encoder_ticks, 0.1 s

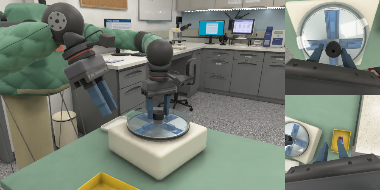R joints 0 73 21 113 -108 90 17, 652 -670 255, 45 -2 -89, -3 -100 1, 28. L joints 86 -14 -87 64 -95 91 -152, 735 -415 145, 0 0 -100, -76 -65 0, 54. Torso joints 697. Camera 829 -1128 441, -20 93 -30, 98 20 0
2053,2873,2285,3336,814,3072,2243,28,3027,1886,1053,2773,964,3084,324,54,697

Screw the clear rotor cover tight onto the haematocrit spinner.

2052,2873,2285,3336,814,3071,2242,28,3024,1885,1057,2772,959,3087,629,54,697
